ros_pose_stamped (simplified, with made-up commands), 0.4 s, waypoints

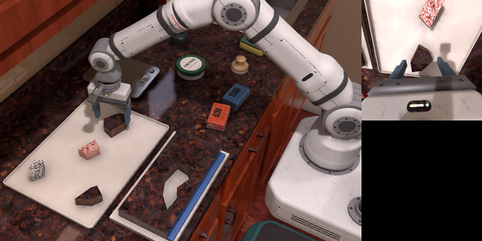R 650 193 57, 0 0 -100, 97 26 0, 81. Camera 40 919 996, 33 -62 -71, -87 -49 2
pose: {position: {x: 0.6504, y: 0.1930, z: 0.0568}, orientation: {x: 0.610, y: 0.792, z: 0.000, w: 0.001}}
gripper: {position: 0.0812}

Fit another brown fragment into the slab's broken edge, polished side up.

pose: {position: {x: 0.6502, y: 0.1937, z: 0.0418}, orientation: {x: 0.611, y: 0.791, z: 0.000, w: 0.000}}
